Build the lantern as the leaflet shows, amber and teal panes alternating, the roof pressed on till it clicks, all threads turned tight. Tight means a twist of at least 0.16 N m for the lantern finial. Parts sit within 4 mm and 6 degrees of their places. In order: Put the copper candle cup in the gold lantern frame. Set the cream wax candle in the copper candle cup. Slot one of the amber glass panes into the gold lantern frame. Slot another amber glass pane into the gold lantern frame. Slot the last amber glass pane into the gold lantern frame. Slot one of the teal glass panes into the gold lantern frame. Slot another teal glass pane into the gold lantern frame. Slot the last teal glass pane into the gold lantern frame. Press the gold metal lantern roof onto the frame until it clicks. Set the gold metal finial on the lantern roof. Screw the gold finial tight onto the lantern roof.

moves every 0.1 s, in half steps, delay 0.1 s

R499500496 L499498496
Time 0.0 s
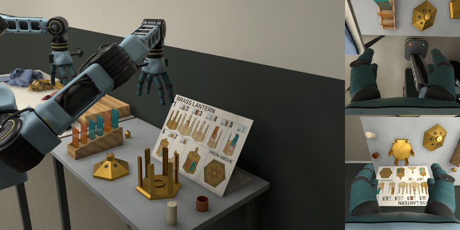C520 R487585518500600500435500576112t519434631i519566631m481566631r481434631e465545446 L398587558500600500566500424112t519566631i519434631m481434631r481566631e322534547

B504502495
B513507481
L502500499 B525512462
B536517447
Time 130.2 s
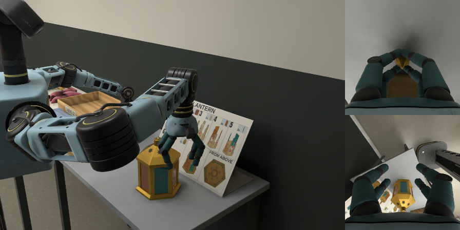C520 R508609449500600500403500475055t518464631i519536631m481536631r481464631e473562381 L446671632500600500577500436000t520504629i519493630m481495629r481506629e385586597

L499406496
Re500500500 L499370496e474452505
L499346496t498477485i500536471m500533474r500466473e478444503
L500334494t498475482i500539466m500536469r500463468
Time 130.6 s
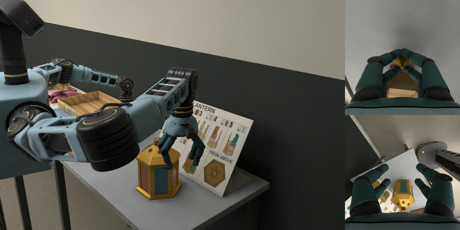C520 R508609449500600500403500475055t518464631i519536631m481536631r481464631e473562381 L446658632500600500577500436000t520503628i519493630m481495629r481506629e381582598

L502336487t498473479i500542461m500539464r500460463
L505354477t498473479
L510380467498498501500
L512410462498492501500
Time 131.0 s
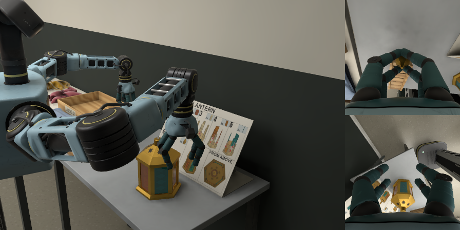C520 R508609449500600500403500475055t518464631i519536631m481536631r481464631e473562381 L447633631501600500577500436000t520502628i519493630m481496628r481505629e377574598

L513436459499482503500
L518448447501462502500
L524454428500438500500
L535460399500414500500
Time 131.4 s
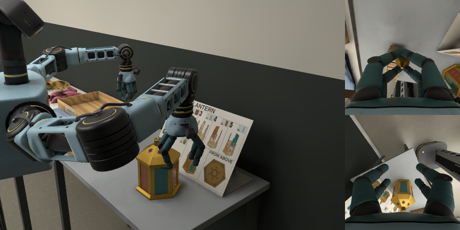C520 R508609449500600500403500475055t518464631i519536631m481536631r481464631e473562381 L449621625500600500582500443000t520502628i519493630m481496628r481505629e377570597

L544470370498398501500
L553480348498390501500e541478490
L558488338498388501500e554474485
L558494333498388501500e561470481
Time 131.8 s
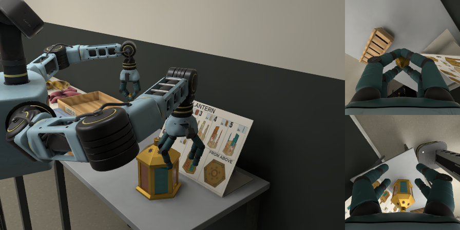C520 R508609449500600500403500475055t518464631i519536631m481536631r481464631e473562381 L456616607500600501600500490000t520502628i519493630m481496628r481505629e380568597

L558496332498388501500e572470475
L558496332497388499500e580470468
L559498329497386499500e587468459
L560498331497386499500
